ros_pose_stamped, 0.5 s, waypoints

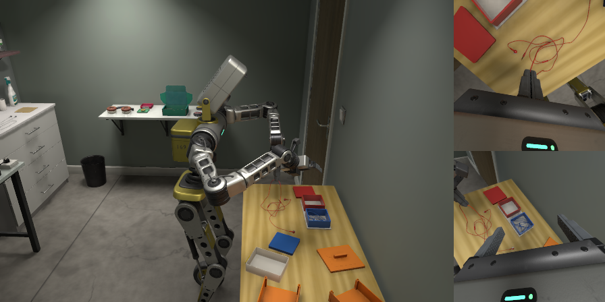R 505 -194 1119, 52 58 -63, 85 -35 38, 110. L 384 57 940, 8 -11 -99, -70 -71 2, 0. Base. Camera 393 -1514 1801, -15 90 -41, 99 17 -1
right_pose: {position: {x: 0.5052, y: -0.1936, z: 1.1186}, orientation: {x: -0.704, y: -0.564, z: -0.426, w: 0.070}}
right_gripper: {position: 0.1099}
left_pose: {position: {x: 0.3840, y: 0.0575, z: 0.9398}, orientation: {x: 0.924, y: -0.376, z: 0.060, w: 0.038}}
left_gripper: {position: 0.0004}
base: {forward: 0.0000, left: 0.0000, turn_left: 0.000}

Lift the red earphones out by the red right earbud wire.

right_pose: {position: {x: 0.5053, y: -0.1934, z: 1.1187}, orientation: {x: -0.704, y: -0.564, z: -0.425, w: 0.070}}
left_pose: {position: {x: 0.3869, y: 0.0582, z: 0.9929}, orientation: {x: 0.912, y: -0.395, z: 0.097, w: 0.061}}
left_gripper: {position: 0.0000}
base: {forward: 0.0002, left: 0.0000, turn_left: 0.000}
